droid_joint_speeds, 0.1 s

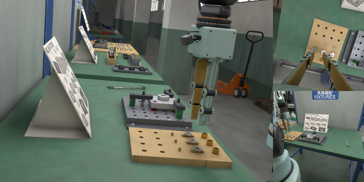R joints -37 43 101 -1 37 31, 657 470 112, -1 -1 -100, 11 -99 1, 40. Torso joints 161. Camera 944 1317 351, -12 -97 -22, -99 10 10

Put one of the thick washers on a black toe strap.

[-0.09, 0.15, -0.10, 0.00, -0.05, 0.56, 0.77, 0.000]
